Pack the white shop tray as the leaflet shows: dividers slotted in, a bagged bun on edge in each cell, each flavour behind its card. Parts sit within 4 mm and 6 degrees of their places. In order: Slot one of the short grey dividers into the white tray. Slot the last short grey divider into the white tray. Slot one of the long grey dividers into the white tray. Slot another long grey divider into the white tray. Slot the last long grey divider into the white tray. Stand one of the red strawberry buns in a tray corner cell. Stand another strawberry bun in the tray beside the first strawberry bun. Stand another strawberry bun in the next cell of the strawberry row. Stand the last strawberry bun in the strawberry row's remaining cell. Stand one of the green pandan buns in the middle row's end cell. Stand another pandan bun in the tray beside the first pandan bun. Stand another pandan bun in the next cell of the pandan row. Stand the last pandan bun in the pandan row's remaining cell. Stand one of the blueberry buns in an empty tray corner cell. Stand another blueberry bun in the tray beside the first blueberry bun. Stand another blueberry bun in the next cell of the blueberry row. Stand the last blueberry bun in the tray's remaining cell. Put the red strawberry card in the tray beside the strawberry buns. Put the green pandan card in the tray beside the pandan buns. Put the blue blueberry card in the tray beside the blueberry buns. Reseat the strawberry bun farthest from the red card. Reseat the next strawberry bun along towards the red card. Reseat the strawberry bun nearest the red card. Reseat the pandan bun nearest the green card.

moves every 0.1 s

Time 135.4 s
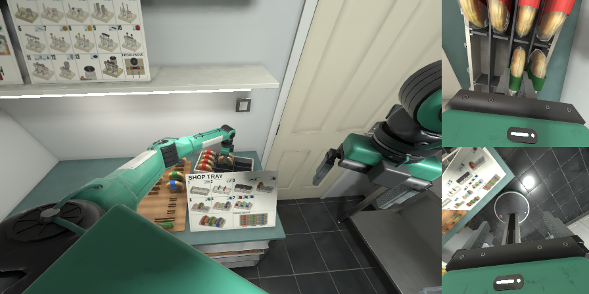C543 R566574291501600500589499454110e644534242 L510682413498600499523502597020e445604351 E526543

hold
L499500498
hold
L500499499500500500512
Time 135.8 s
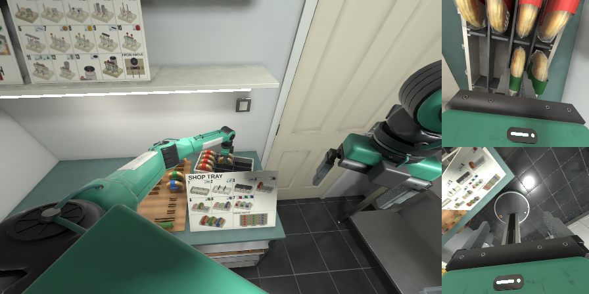C543 R566574291501600500589499454110e644534242 L510684413498600499523502597020e445605350 E526543

L500498499
hold
hold
L499497499
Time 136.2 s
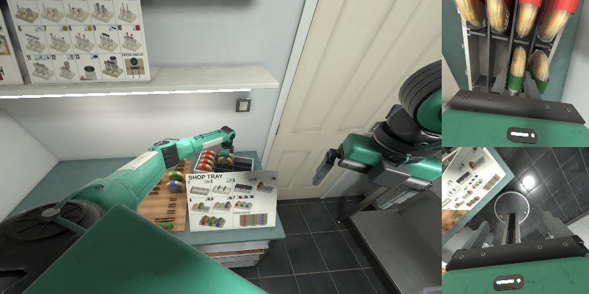C543 R566574291501600500589499454110e644534242 L510683413498600499523502597032e445605350 E526543

L499488499
L500476499e496489505
L497469498500499500500e491486506
L492466496e485487505
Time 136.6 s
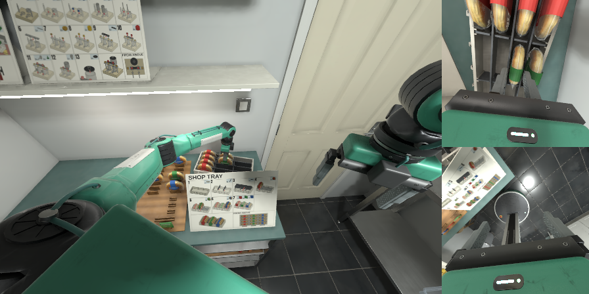C543 R566574291500600500589500454110e644534242 L509675413498600499522502598032e442601352 E526543

L480467492500498500500e472489502
L468469487500497499500
L457474483500496499500
L452480481500495499504
